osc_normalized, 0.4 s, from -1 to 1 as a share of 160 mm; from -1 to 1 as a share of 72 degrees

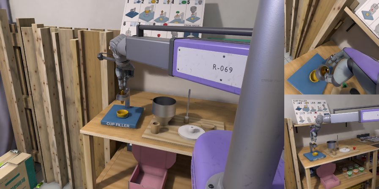R 645 509 983, 0 0 -100, 100 8 0, 32, tips 15 24 122, 24 71 123, 6 71 123, -9 31 78, -18 32 70. Camera -269 268 1300, 92 15 -36, 17 -99 3

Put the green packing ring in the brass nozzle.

[-0.003, 0.001, 0.073, 0.000, 0.000, 0.000, 0.30, 0.000, 0.000, 0.000, 0.000, 0.000, 0.000, 0.000, 0.000, 0.000, 0.000, 0.000, 0.000, 0.000, 0.000, 0.000]
